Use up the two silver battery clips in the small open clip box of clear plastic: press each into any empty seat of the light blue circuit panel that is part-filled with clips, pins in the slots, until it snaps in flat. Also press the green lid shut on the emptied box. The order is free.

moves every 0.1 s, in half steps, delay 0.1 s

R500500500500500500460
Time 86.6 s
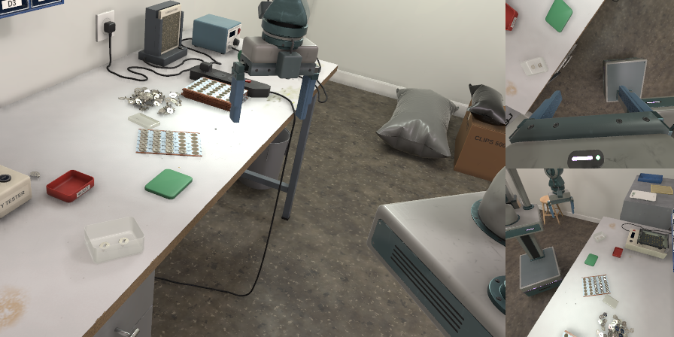C530 R519588445501600500593499538110e593484430

R489510498500494500460
R471524492500484500460
R448542486500470500460
R428554480500458500472
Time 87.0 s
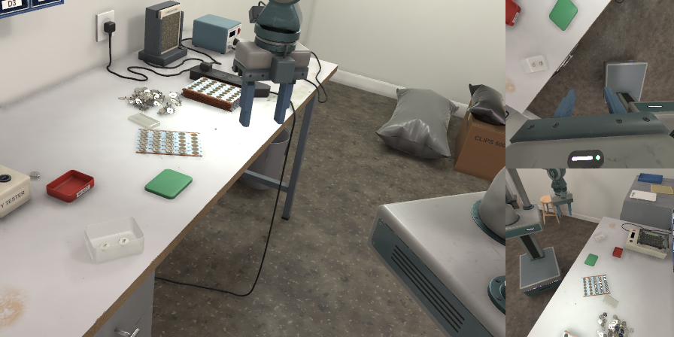C530 R514593443501600500588499548029e587486431

R417564478500452500500
R412568478501448502500
R412568478501448502500
R412566478501448502500
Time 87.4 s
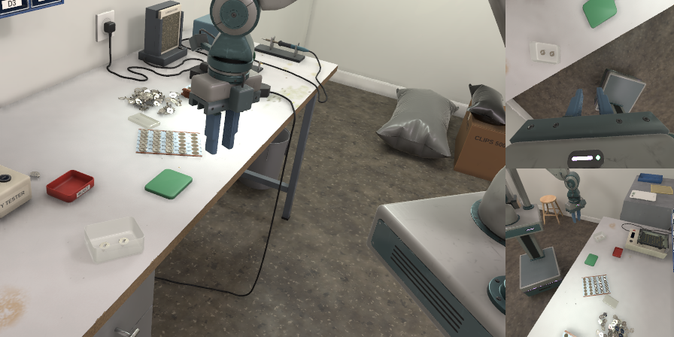C530 R496606439501600500565499576026e569498434

R414568477498448501500
R414568477498448501500
R414568477499448503500
R414570477501446502500
